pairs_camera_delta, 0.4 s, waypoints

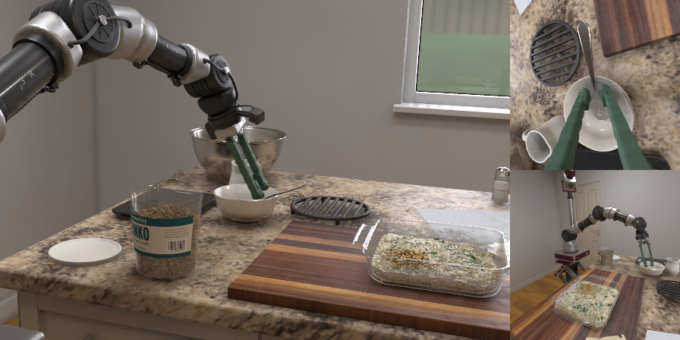R 8 37 1378, 39 84 38, -29 51 -81, 16. Camera 415, 3 -98 -22

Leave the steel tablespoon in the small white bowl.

position x=-23 y=-54 z=-50 rotation rx=+0.2 ry=+0.1 rz=-0.3 grip=+43
